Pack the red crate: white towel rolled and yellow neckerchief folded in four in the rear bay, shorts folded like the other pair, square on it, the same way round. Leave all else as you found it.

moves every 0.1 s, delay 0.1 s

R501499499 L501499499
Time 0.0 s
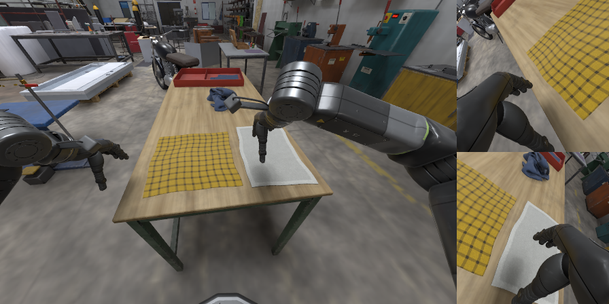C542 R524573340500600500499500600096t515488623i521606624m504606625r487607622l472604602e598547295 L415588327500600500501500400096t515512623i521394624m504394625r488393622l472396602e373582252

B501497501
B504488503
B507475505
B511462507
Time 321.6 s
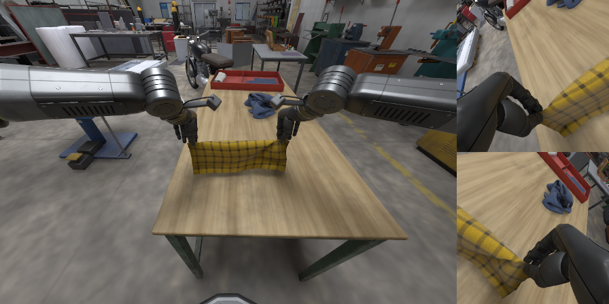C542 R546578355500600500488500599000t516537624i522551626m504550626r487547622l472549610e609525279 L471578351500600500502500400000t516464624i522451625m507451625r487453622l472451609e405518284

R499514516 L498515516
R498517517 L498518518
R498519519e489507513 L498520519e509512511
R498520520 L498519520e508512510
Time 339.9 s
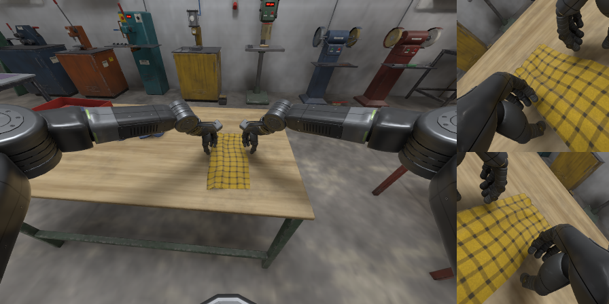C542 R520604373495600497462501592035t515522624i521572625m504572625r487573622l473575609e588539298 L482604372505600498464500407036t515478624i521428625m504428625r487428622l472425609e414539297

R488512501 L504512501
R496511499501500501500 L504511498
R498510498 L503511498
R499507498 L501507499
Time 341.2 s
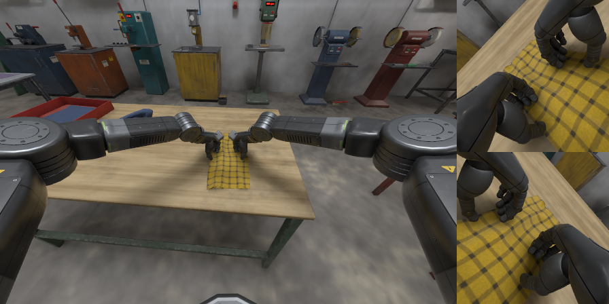C542 R513614374493600498462499592035t515522624i521572625m504572625r487573622l473574609e582544301 L484614374506600498462501407036t515479624i521428625m504428625r487428622l472425609e417544299

R500503499 L500503498
R500502499
hold
L500502499
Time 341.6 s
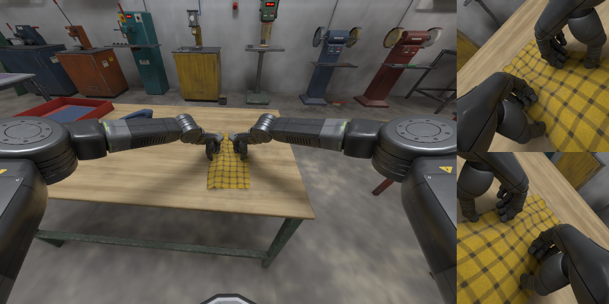C542 R513614375493600499462499592035t515522624i521572625m504572625r487573622l473574609e582545302 L484615374506600499462501407036t515478624i521428625m504428625r487428622l472425609e417545300

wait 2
Rt500505500i500495500m500496500r500494500l500496500 Lt500495500i500505500m500504500r500506500l500505500
hold
Rt500505500i500495500m500495500r500494500l500496500 Lt500495500i500505500m500504500r500506500l500505500
Rt500505500i500495500m500495500r500494500l500495500 Lt500495500i500505500m500504501r500506500l500505500
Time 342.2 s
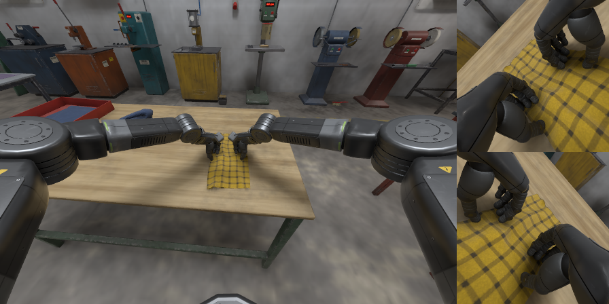C542 R513614375493600498462499593029t515524625i521568625m504568625r487567622l473571609e582545302 L484615374506600499462501407029t515476624i521432625m504432625r487433622l472430609e417545300

Rt500505500i500495500r500494500l500495500 Lt500495500i500505500m500504501r500506500l500505500
Rt500505500i500495500m500495500r500494500l500495500 Lt500495500i500505500m500504500r500506500l500505500
Rt500506500i500494500m500495500r500494499l500495500 L499502499500499500500t500495500i500505500m500505500r500506500l500505500
Rt500506500i500494500m500495500r500494499l500495500 Lt500495500i500506500m500505500r500506500l500505500
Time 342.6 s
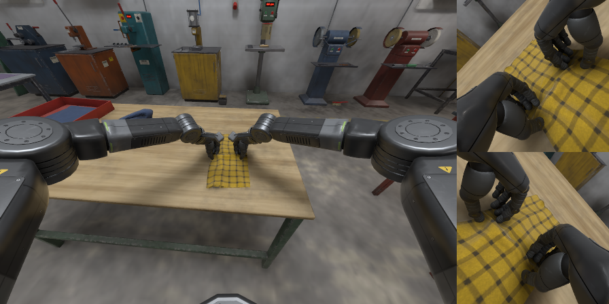C542 R513614375493600498462499593020t515528625i521563626m504564625r487561622l472566609e582545302 L484614374506600499462501407020t515471625i521437626m504436625r487440622l472435609e417545300

Rt500506500i500494500m500495500r500494500l500494500 Lt500495500i500506500m500504500r500506500l500505500
Rt500507499i500494499m500495500r500495500l500494500 Lt500495500i500506500m500504501r500506500l501505500
Rt500507499i500493499m500495500r500495500l500494500 Lt500494500i500506500m500504501r500506499l501505500
Rt500506500i500494500m500495500r500494500l500494500 Lt500494499i500507499m500505500r500506499l500505500
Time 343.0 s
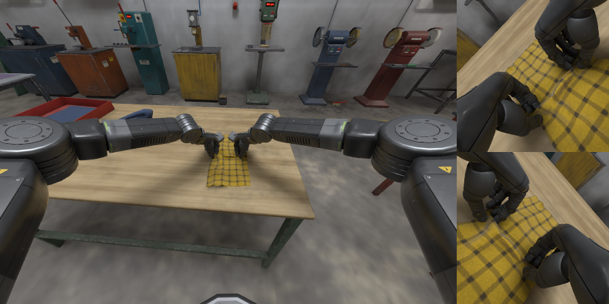C542 R513614375493600499462499592005t515535625i521555625m504556625r487553622l472557609e582545302 L484614374507600499463501407007t515465625i521445626m504442625r487448622l472443609e417545300

Rt500505500i500495500m500495500l500494500 Lt500494500i500507499m500505500l500505500
Rt500507500i500494499m500495500l500494500 Lt500494499i499506498m500505500l500505500
Rt500506499i500494498m500494499 Lt500494500m500505500l500504500
Rt501513496i499492497m500496498 Lt500495498i499503499m500501499
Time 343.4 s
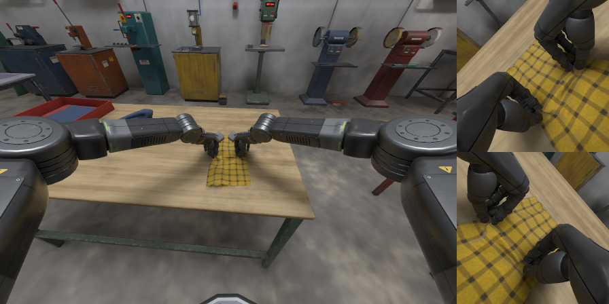C542 R512614375493600499462498592001t515537626i522552626m504554627r487548622l472550610e582545302 L485614374507600499463502407000t515463626i521448626m504447626r487453621l472449609e417545300

Rt503530487i498483493m501491495 L499503498t502479492i499511496m500504497
Rt505542477i497475488m501488493 Lt504464482i498520491m501509495
Rt507545474i498472486m501486493 Lt506454474i497526487m501513494
Rt508544473i500472486
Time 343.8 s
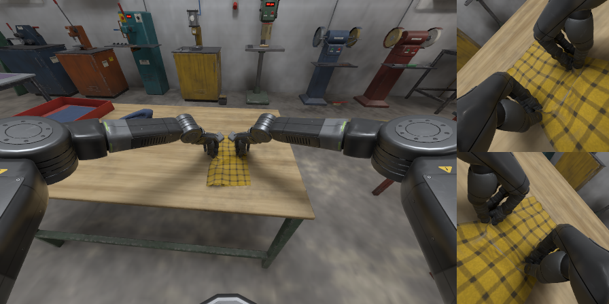C542 R512614375493600499462498592000t514539625i519552626m504553626r487548622l472548610e582545302 L485614374507600499463502407000t515462625i521448626m505448625r487453621l472451609e417545300

hold
Lt506455473
hold
Rt507542474m500486492
hold
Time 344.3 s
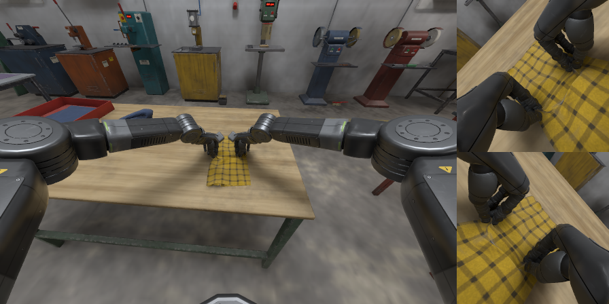C542 R512614375493600499462498592000t515541624i522552626m505553626r487548622l472548610e582545302 L485614374507600499463502407000t515461625i521448626m505448625r487453621l472451609e417545300

hold
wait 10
R502499498 L499498499
R502494498 L499493499
R502490499 L499489499
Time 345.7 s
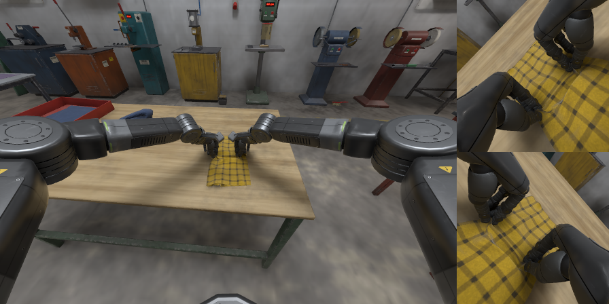C542 R512614375493600499462498592000t515541624i522552626m508553626r487548622l472548610e582545302 L485614374507600499463501407000t515461625i521448626m505448625r487453621l472451609e417544300

R501485499 L498485498i497527486
R501480499 L498480498
R501477499e498488499 L498476499
R502475499 L499475499
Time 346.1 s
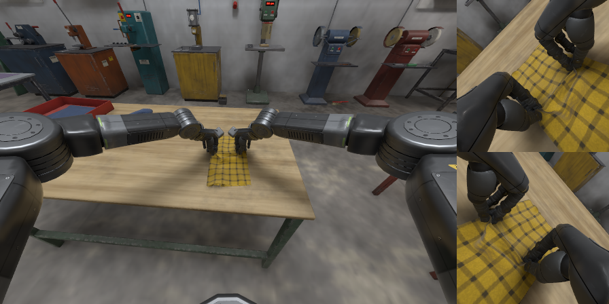C542 R513609374493600499462499592000t515542624i522552626m508553626r487548622l472548610e583542301 L484609373507600499463501407000t515461625i521448626m505448626r487453621l472451609e416542298

R502474499 L498474499
R502474499 L498475499e500488497
R502476499 L498475500
R502484499 L498484500
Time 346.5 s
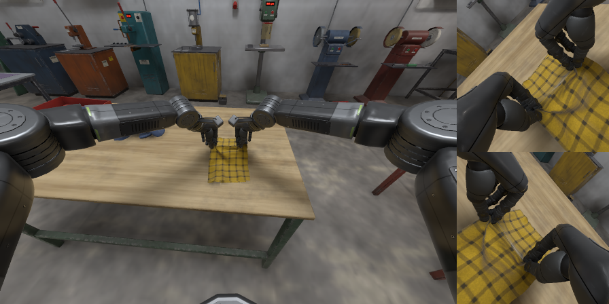C542 R513599374493600499462499592000t515542624i522552626m508553626r487548622l472548610e583537300 L484599373507600499463501407000t515461625i521448626m505448626r487453621l472451609e415537297

hold
hold
L498499500
hold
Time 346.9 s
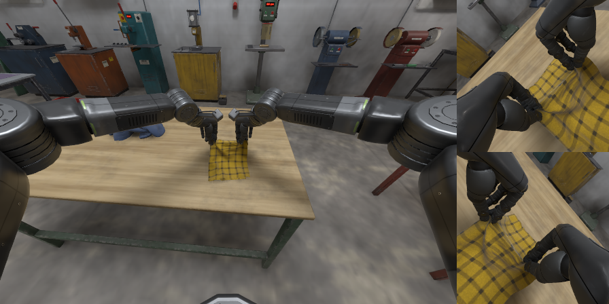C542 R513595374493600499462499592000t515542624i522552626m508553626r487548622l472548610e583536299 L484595374507600499463501407000t515461625i521448626m505448626r487453621l472451609e415536297

R502493499 L499492499
R502481499 L499481499
R501471500 L499471499
R501468499 L499468499
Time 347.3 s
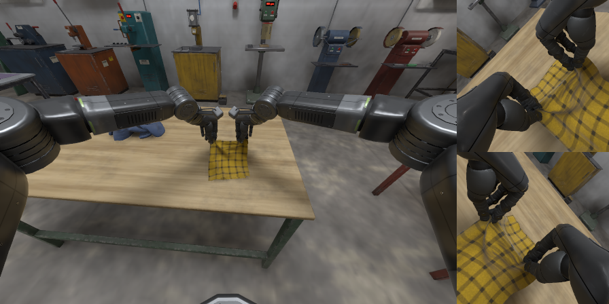C542 R513592374493600498462499592000t515542624i522552626m508553626r487548622l472548610e584534299 L484592374507600499463501407000t515461625i521448626m505448626r487453621l472451609e415534296

R501470499 L499469499
R501474498e496487497 L499474498e503488498
R501477498e497488497 L499477498
R501478497 L499478497
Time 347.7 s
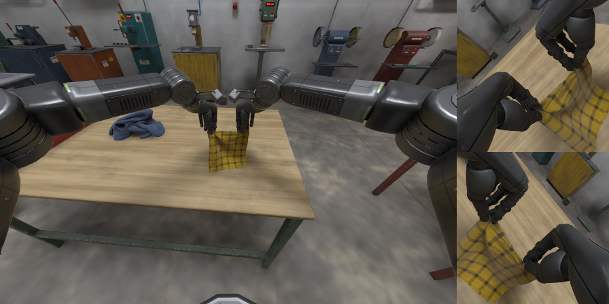C542 R513581374493600499462499592000t515542624i522552626m508553626r487548622l472548610e583530298 L484581373507600499463501407000t515461625i521448626m505448626r487453621l472451609e416530295

R501477497 L499477497
R501478497 L499478497
R501479496 L499478496
R501481494 L499480494
